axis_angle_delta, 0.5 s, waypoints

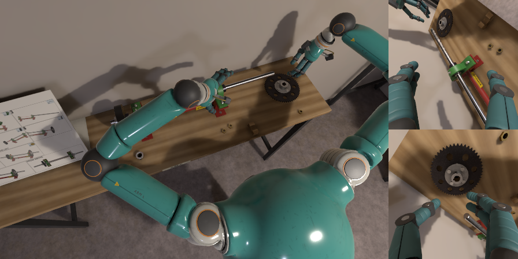R 531 -360 127, 16 22 -96, -81 58 0, 49, tips 0 -34 146, 12 33 147, -12 33 147. L 473 18 211, 31 -63 -71, -52 51 -69, 126, tips 0 75 146, 12 -74 147, -12 -74 147. Base. Camera 100 266 841, 39 -16 -91, -35 -94 1

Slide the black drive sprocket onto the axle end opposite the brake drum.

right position: -1.4 0.2 -9.8; rotation: -0.02 0.00 -1.00 8.0; gripper: 5.0; thumb: 0.0 0.0 0.0; index: 0.0 0.0 0.0; middle: 0.0 0.0 0.0
left position: 0.0 0.0 0.0; thumb: 0.0 -0.1 0.0; index: 0.0 0.0 0.0; middle: 0.0 0.0 -0.1
base: 0.0 0.0 0.0
